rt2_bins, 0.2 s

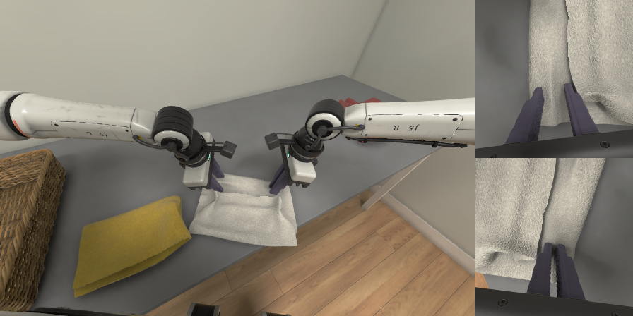R 454 -74 802, 5 21 -98, 100 7 7, 8. L 452 94 812, 27 -19 -94, -96 -7 -26, 33. Base. Head 6 46. Camera 150 8 1235, 69 7 -72, 10 -100 0

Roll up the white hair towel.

0 128 128 128 128 128 128 242 134 128 134 128 144 128 149 128 128 128 128 128
